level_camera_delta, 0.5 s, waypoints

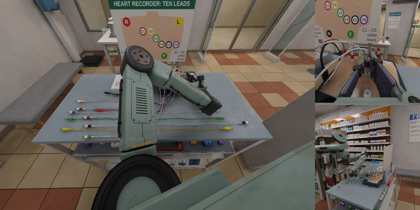R 175 374 542, -27 2 96, 96 -2 27, 11. Base. Camera 1343, 0 76 64, 100 0 0

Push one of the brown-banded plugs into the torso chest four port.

R500508500486500496489 B500500500
